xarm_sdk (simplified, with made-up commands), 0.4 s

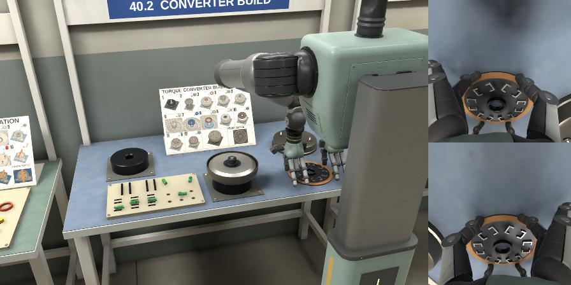R 389 -152 5, 1 1 -100, -100 -1 -1, 61, tips 0 -38 146, 23 101 131, 0 41 147, -23 103 128. L 390 18 5, 1 0 -100, 100 -1 1, 63, tips 0 39 145, 23 -101 131, 0 -42 147, -23 -104 128. Base. Camera -803 591 827, 86 -19 -47, -22 -97 -2
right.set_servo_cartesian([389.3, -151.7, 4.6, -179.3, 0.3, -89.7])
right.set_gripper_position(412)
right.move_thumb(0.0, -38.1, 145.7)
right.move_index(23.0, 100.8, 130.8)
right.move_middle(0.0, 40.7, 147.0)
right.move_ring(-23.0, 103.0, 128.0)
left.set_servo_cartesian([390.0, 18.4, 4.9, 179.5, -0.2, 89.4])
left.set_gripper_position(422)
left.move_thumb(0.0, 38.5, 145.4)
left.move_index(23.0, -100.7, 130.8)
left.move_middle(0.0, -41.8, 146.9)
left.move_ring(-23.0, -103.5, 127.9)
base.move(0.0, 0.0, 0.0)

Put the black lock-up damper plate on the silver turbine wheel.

right.set_servo_cartesian([388.8, -135.8, 6.3, -180.3, 2.8, -90.3])
right.set_gripper_position(311)
right.move_thumb(0.0, -28.6, 145.4)
right.move_index(23.0, 105.1, 126.6)
right.move_middle(0.0, 23.1, 145.1)
left.set_servo_cartesian([388.2, 3.1, 6.6, 180.2, 2.5, 89.7])
left.set_gripper_position(321)
left.move_thumb(0.0, 28.5, 144.4)
left.move_index(23.0, -104.4, 126.9)
left.move_middle(0.0, -25.2, 145.6)
left.move_ring(-23.0, -103.6, 127.8)
